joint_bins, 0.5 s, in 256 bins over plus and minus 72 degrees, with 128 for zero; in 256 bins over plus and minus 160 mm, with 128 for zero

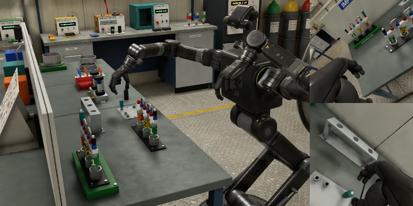R joints 105 65 -92 96 75 -65 35, 557 -358 116, 0 -1 -100, 100 0 0, 41, tips 15 19 125, 24 74 125, 6 75 125, -10 40 66, -21 39 59. L joints 134 77 -79 136 100 -99 60, 308 273 257, 0 0 -100, -100 0 0, 56, tips 15 -11 125, 24 -82 125, 7 -82 125, -10 -40 66, -21 -39 60. Torso joints 253. Base. Camera 1013 1321 706, -34 -87 -36, -93 37 -3

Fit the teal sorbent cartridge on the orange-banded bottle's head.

124 129 127 128 126 132 128 109 128 128 128 128 128 128 128 128 128 128 128 128 128 128 128 128 128 128 128 128 128 128 150 128 128 128 128 128 128 128 128 128 128 128 128 128 128 128 128 128 128 128
